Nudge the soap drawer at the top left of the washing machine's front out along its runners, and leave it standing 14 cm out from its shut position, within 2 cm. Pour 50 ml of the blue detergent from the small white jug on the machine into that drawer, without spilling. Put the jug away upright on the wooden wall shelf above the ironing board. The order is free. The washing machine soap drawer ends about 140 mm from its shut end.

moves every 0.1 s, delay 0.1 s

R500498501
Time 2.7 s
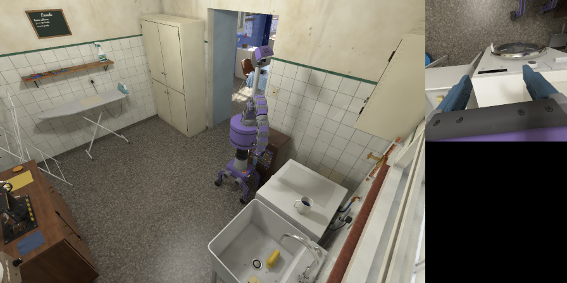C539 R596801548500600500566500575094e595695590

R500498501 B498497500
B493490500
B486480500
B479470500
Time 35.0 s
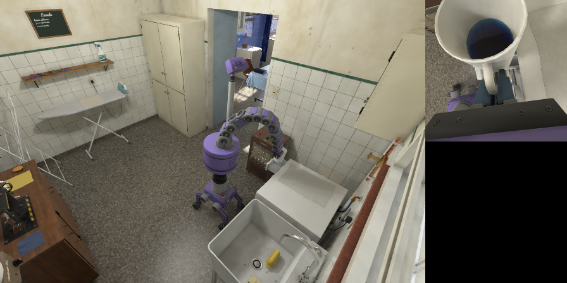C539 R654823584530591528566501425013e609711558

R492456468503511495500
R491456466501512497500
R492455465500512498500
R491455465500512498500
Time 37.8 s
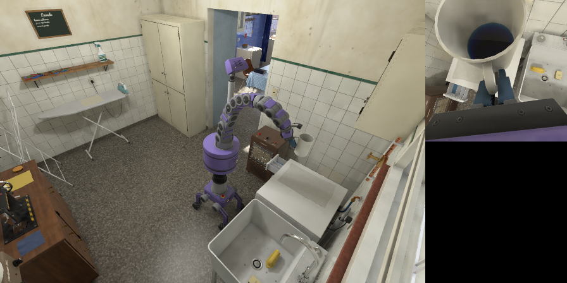C539 R633709493554582481465502406013e562654551

hold
hold
hold
hold
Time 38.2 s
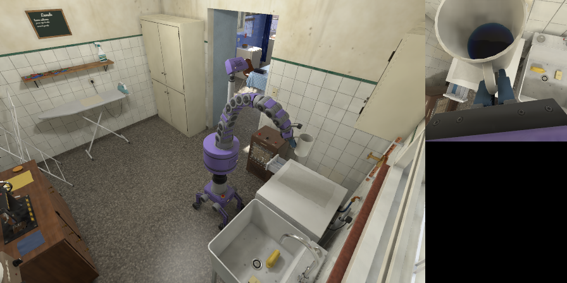C539 R633709493554582481465502406013e562654551

hold
hold
B498498497
B496494493
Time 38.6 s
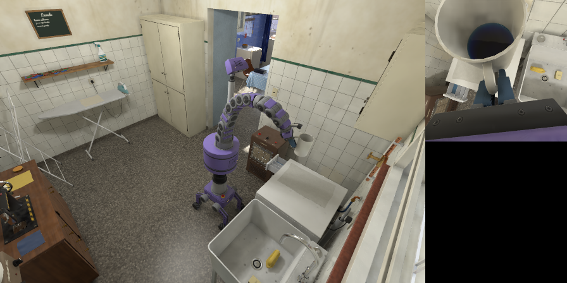C539 R633709493554582481465502406013e561654551

B493489488
R495497498500501498500 B489485482
B486482477
B483478472
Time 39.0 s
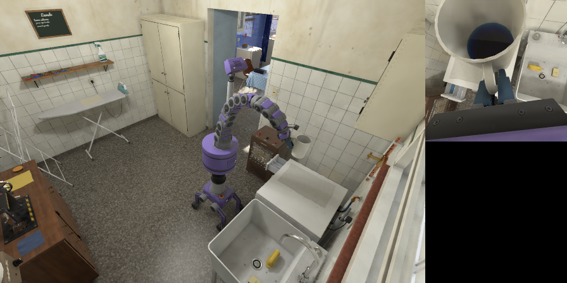C539 R620709485553582478459502409013e551654547

R498498500 B480474467
B477471462
B474468458
B471464454
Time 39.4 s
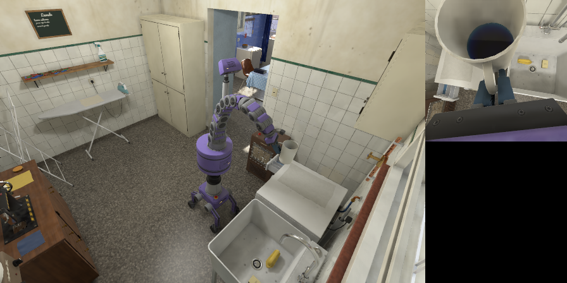C539 R595709473551582473450502413013e529654541

B469461450
B466458446
R497497501 B464456442
B462453439
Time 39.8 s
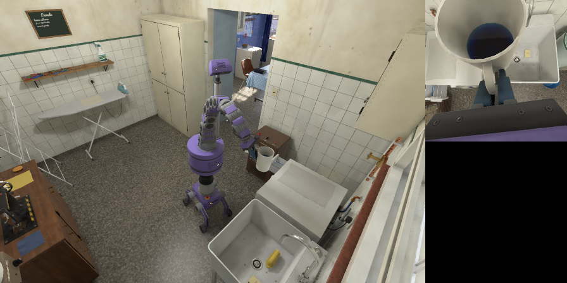C539 R553709460546582465437502422013e497654537

B459451436
B457449433
B456447431
B455446430
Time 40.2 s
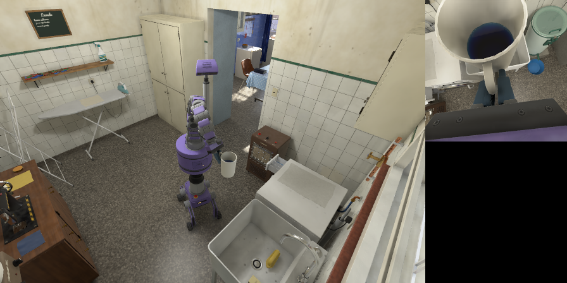C539 R496709453538582457423502436013e456654539

B454445428
B453444426
B452444426
B452444426
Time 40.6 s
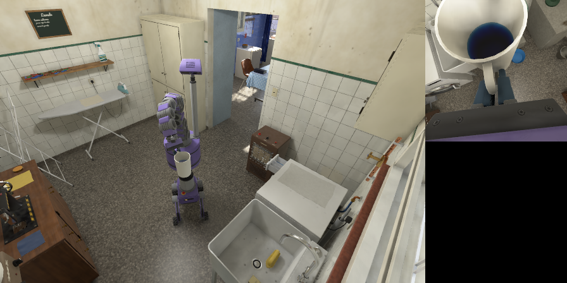C539 R433709457528582449411502454013e413654551

B452443425
B453444426
B453444426
B454445427
